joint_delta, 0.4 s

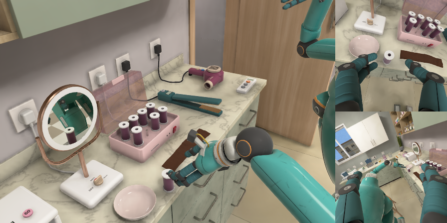R joints 75 48 26 132 -63 77 -55, 295 -110 449, 6 99 -9, 93 -9 -36, 126, tips 0 -75 146, 12 74 147, -12 74 147. L joints -22 63 53 136 -112 60 -57, 395 463 119, 77 -2 -64, 12 -98 18, 61, tips 0 40 145, 12 -38 147, -12 -38 147. Torso joints 424. Camera 75 906 623, 54 -66 -52, -80 -60 -5

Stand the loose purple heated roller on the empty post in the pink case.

L517480442479439458495501t500501500i500499500m500499500
